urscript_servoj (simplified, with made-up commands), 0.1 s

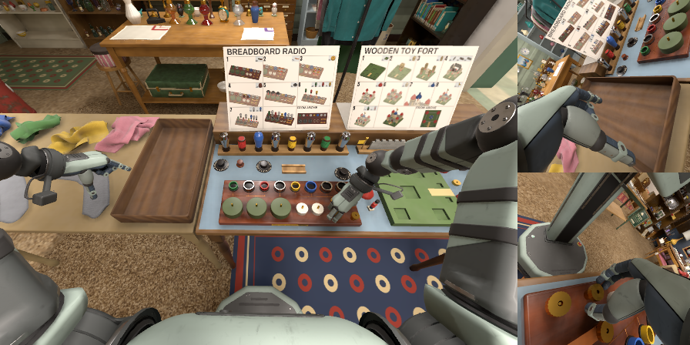R joints 125 22 -5 100 -20 -52 -133, 396 -249 813, 0 0 -100, -60 80 -1, 33, tips 12 17 104, 20 62 105, 5 62 105, -8 34 55. L joints 150 11 -58 116 -62 -18 -54, 402 386 975, 0 0 -100, -86 50 0, 61, tips 12 11 103, 13 -89 104, 5 -36 62, -9 -34 55. Torso joints 670. Base. Camera 126 1 1397, 59 1 -80, 2 -100 0
right: servoj([2.1870, 0.3767, -0.0947, 1.7411, -0.3514, -0.9122, -2.3133])
right: rq_move(152)
right: set_thumb([0.012, 0.017, 0.104])
right: set_index([0.020, 0.062, 0.105])
right: set_middle([0.005, 0.062, 0.105])
right: set_ring([-0.008, 0.034, 0.055])
left: servoj([2.6210, 0.1908, -1.0208, 2.0305, -1.0830, -0.3207, -0.9490])
left: rq_move(62)
left: set_thumb([0.012, 0.011, 0.103])
left: set_index([0.013, -0.089, 0.104])
left: set_middle([0.005, -0.036, 0.062])
left: set_ring([-0.009, -0.034, 0.055])
set_torso([0.670])
set_base([0.000, 0.000, 0.0000])

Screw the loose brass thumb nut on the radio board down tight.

right: servoj([2.1353, 0.1562, -0.1610, 1.6694, -0.4078, -1.0514, -2.6026])
right: rq_move(153)
right: set_index([0.020, 0.063, 0.105])
left: servoj([2.6216, 0.1921, -1.0217, 2.0303, -1.0837, -0.3218, -0.9497])
left: rq_move(61)
left: set_index([0.013, -0.090, 0.104])
set_base([0.000, 0.000, 0.0001])
